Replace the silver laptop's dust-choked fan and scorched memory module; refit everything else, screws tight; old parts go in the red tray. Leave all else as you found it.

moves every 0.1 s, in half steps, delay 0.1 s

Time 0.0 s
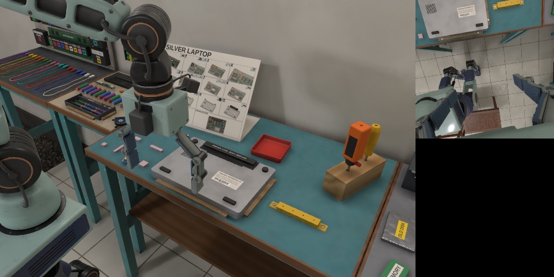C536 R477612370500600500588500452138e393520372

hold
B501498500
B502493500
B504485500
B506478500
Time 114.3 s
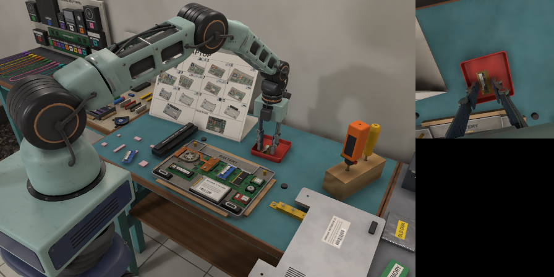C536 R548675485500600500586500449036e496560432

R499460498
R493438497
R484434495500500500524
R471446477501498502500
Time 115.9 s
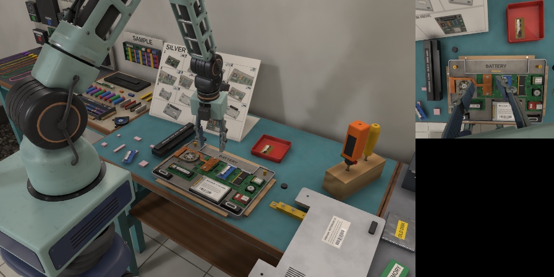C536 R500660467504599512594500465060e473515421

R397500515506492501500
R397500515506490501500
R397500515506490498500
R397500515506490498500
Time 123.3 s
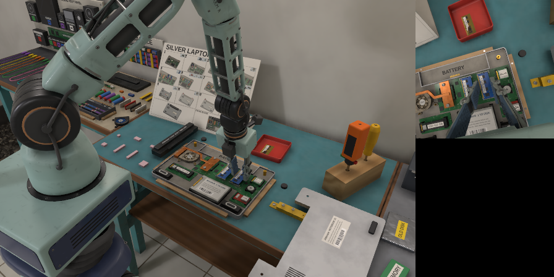C536 R523672445513596523582503442029e494523403

hold
R497506500
hold
hold
R500502500500500503510
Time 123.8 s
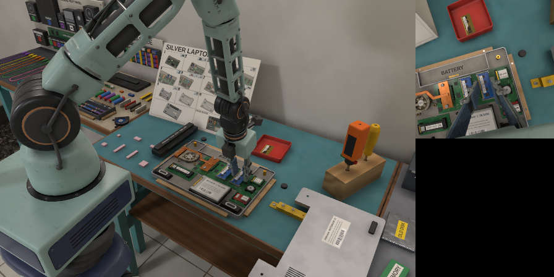C536 R523672445513596523582503442029e494524404

R500500500500500503509
R500500500
hold
hold
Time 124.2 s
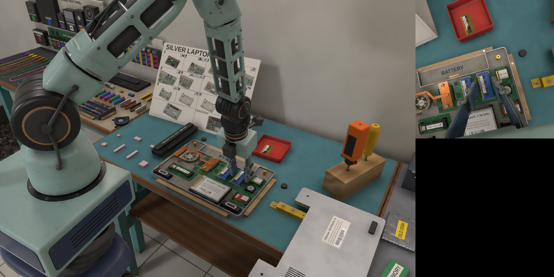C536 R523673445512597523582504442038e495524403

hold
hold
R500494500
R500488500496498501500
R498490501487498507500
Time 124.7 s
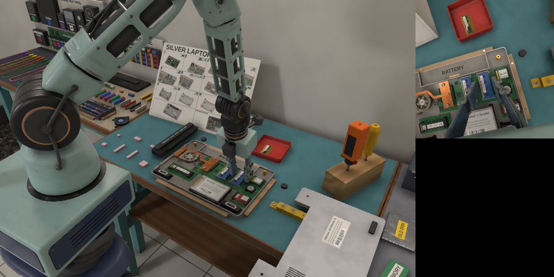C536 R523672445512597523582504442038e495524403

R498496501479500512500
R500500500475500513500
R498498501475500513500
R498498501483500510500
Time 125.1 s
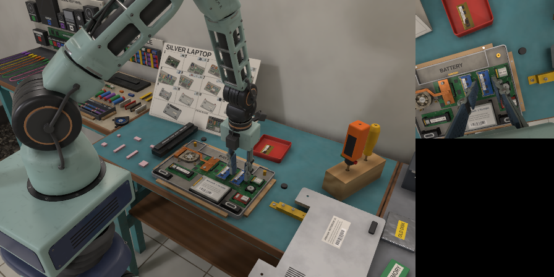C536 R522671445505599510582502443038e493524407

R500498500489500505500
R500498500494500502500
R498500501
hold
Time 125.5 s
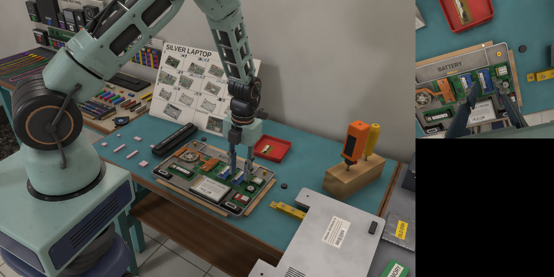C536 R522670445500600500582500443038e493526410

hold
R500500500500500500470
hold
hold
hold
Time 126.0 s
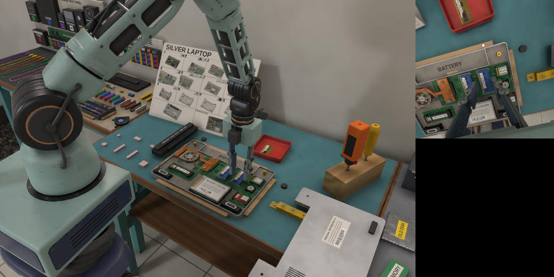C536 R522670445500600500582500442036e493526411

hold
hold
hold
R500504500
R500508500
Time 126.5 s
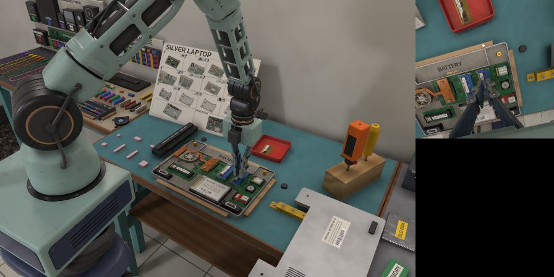C536 R522670445500600500582500442007e493526411

R500510500
R499508498
hold
hold
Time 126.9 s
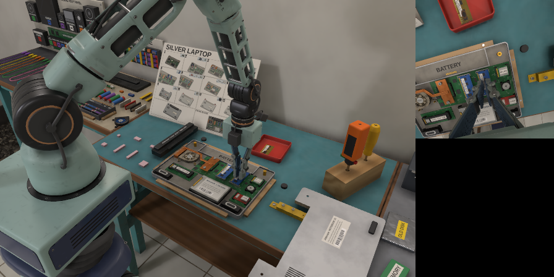C536 R522672445500600500582500442007e493527411

R500502500
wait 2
R500510500
R500520500
R500528500
